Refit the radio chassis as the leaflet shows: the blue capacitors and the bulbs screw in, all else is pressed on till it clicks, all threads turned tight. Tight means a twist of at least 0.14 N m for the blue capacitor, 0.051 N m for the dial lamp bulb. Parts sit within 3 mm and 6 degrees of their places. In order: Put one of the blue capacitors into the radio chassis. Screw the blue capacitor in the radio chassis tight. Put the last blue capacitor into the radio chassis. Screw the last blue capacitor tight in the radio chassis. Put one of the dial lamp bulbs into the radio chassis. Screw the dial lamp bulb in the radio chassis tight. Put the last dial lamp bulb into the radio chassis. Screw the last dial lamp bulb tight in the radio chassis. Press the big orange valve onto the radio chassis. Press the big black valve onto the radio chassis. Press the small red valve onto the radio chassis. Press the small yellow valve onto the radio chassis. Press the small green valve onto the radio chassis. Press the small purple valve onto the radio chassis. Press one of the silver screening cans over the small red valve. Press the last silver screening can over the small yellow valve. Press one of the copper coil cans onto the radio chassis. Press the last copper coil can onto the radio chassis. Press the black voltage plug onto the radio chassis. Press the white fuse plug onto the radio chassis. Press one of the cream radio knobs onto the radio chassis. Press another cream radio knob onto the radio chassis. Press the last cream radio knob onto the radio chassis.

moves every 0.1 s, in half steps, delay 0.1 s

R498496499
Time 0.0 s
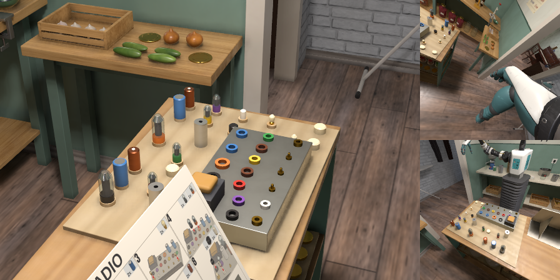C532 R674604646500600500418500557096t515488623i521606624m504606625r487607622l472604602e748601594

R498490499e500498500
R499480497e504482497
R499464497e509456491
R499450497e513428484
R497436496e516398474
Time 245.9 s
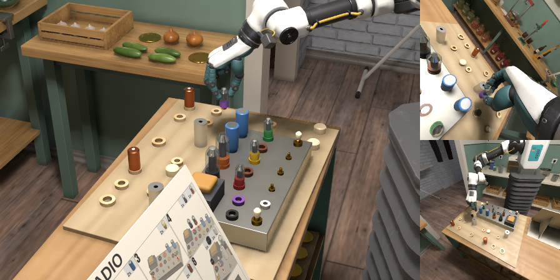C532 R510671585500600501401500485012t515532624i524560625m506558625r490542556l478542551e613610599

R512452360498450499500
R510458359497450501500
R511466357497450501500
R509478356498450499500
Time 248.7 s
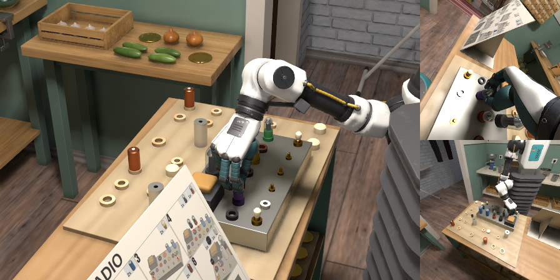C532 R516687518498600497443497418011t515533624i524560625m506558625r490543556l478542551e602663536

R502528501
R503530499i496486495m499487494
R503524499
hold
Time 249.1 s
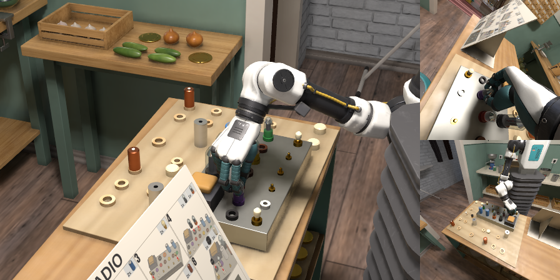C532 R516689518498600497444496418010t514533624i524560625m505557624r490543556l478542551e603663536

hold
R502514501
R502506501
R503498499
R503494499
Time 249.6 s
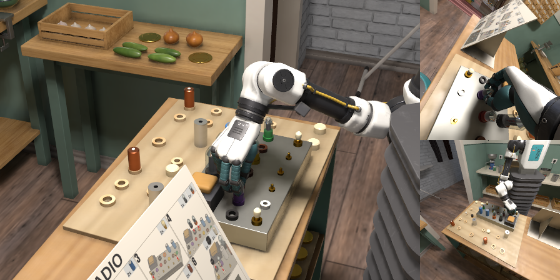C532 R516689518498600497444497417011t514533624i524560625m505557625r490543556l478542551e603663536

R501490498
R501488498t503523491i498486495m500489494
Rt503519493i498487495m500490495
Rt503522492i497486495m500489494
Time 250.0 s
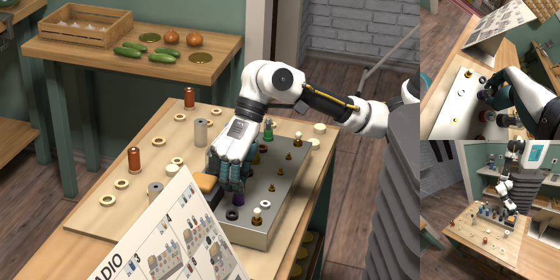C532 R516688518499600497444498418011t514533624i524561626m505558625r490543556l478542551e603663536

Rt503525490i497485494m500488493
Rt503526489i497484494m500487493
hold
hold
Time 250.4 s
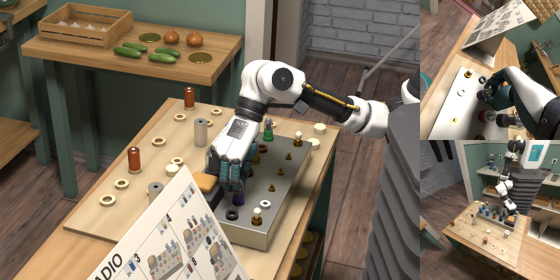C532 R516688518499600497443497418011t515533624i525561626m507558625r490543556l478542551e603663536

R503492499
R503494499t501514496i498492498m499493497
Rt500499500i499500500m500499500
Rt500498500i500502500m500502500
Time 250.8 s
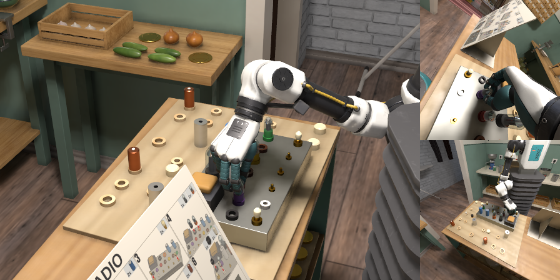C532 R516688518499600497443497418011t515533624i526561626m506558625r490543556l478542551e603663536

Rt500496500i500504500m500504500
Rt500493500i500507499m500510499r500499502l500499501
Ri499506499m500510499r500500504l501498505
Rt500497500i499503500m500506500r500498506l500499504
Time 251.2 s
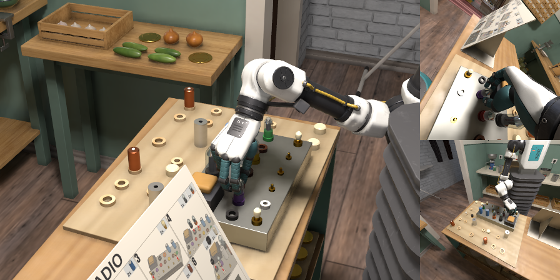C532 R516687518499600497443497418024t515527624i525567625m507565625r490542557l478541551e603663537

Ri499500500r500499503l501498504
R502494496i499499500m500499500r500497504l500499504
R502486496m500499500r500498503l501499504
R496472498t501493500i499507500m500507500r500499503l500501503
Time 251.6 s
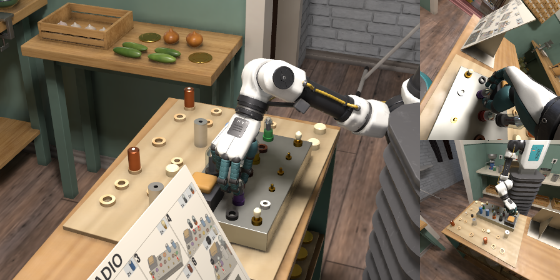C532 R516687518499600498443498418028t514525624i524568625m507568625r490540563l478539557e603663537

R491458500r500500502l500500502
R474452502500502500500i500506500l500500501
R449460507501506498500t500498500r500501501
R418472512501510498500
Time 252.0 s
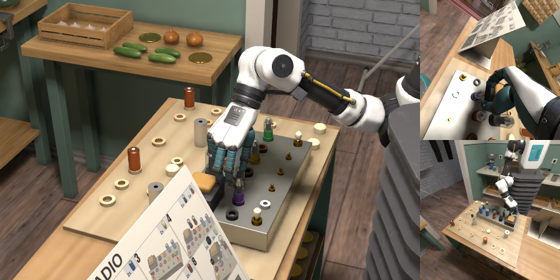C532 R511679519499600498442498418041t515519624i524575625m507575625r490540565l478539560e596661538

R396486514503512499500
R386496516502514501500
R386502516502514501500
R394508518502512501500
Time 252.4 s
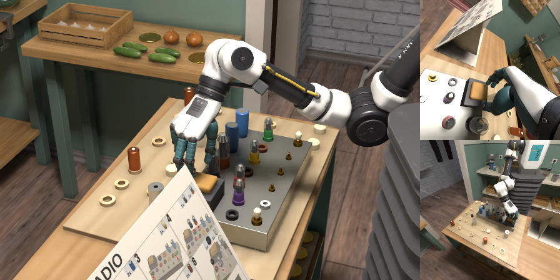C532 R490678522500600498435499424042t515518624i524575625m507576625r490540566l478539560e577655534

R405516514504512502500
R425526511504510502500
R447536507
R470536505501504503500
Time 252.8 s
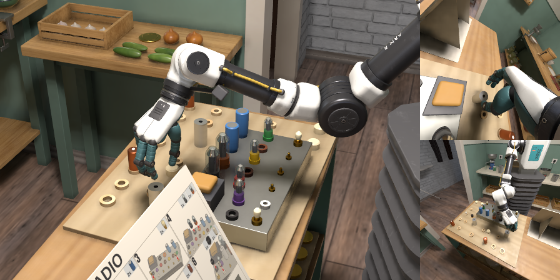C532 R475682525501600499431500428042t515518624i524575625m507576625r490540566l478539560e567650532

R487530503
R498516499
R501506498502500501500
hold
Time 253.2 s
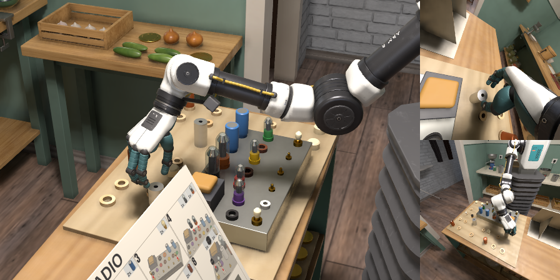C532 R472688525500600499430499429042t515518624i524575625m507576625r490540566l478539560e564648531

hold
hold
R504504497
R504512497
R504522497
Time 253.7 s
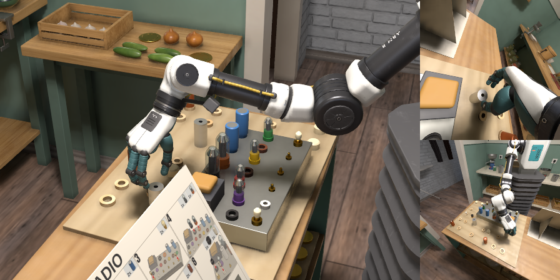C532 R472688525500600500430500429042t515518624i524575625m507576625r490540566l478539560e564648531

R503526499
R503528499
R503526499t500505500i500495500m500495500
R502520496
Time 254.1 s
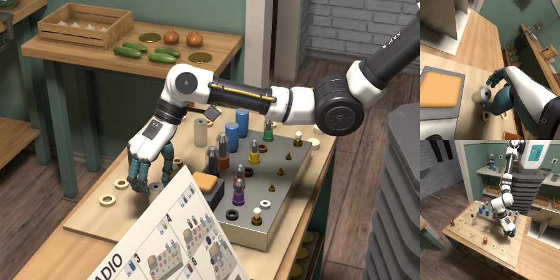C532 R472694526500600500430500429042t515518624i524575625m507575625r490540566l478539560e565648530

R502514496t500505500i500495500m500495500
Rt500504500i500495500m500495500
Rt500503500i500495500m500495500
R503496499t500503500i500495500m500495500
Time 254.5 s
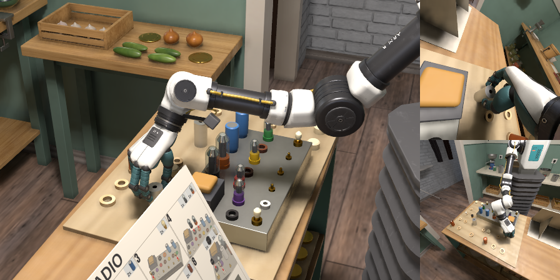C532 R472697525500600500430500429030t515524624i524569625m507569625r490540566l478539560e565648530

Rt500499500i500500499m500498500
Rt500507499i499498499m500498499l501500499
Rt501514497i499495499m499496498r500500497l501500497
Rt501519495i499492498m499493497
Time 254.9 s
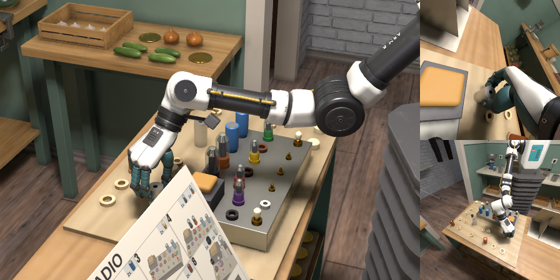C532 R472697525500600500430500429028t515523624i524567625m507567625r490540566l479539560e565649530

Rt501517495i499491498r500500497
Ri499490498m500491497r500500497l501501497
R501488498
R501480498r500500497
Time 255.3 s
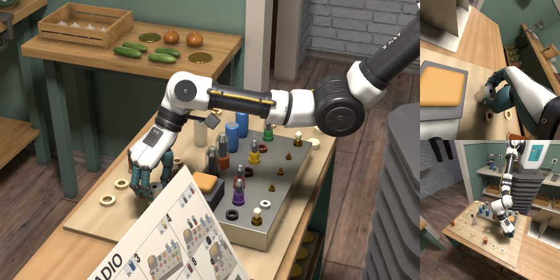C532 R472697526500600500430500429025t515526624i524566626m506566625r490540562l479539555e565649530

R501464498r500500497l500500498
R504454497
R504438497t502517496r500501497l500500498
R506428496
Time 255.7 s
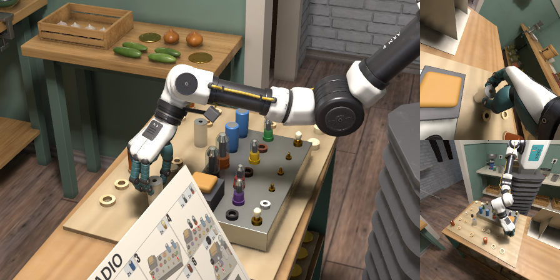C532 R472691525500600500430500429025t515526624i524566626m506566625r490540559l479540553e565648531

R517414493
R535408489r499501499l500501499
R559412486
R582424486
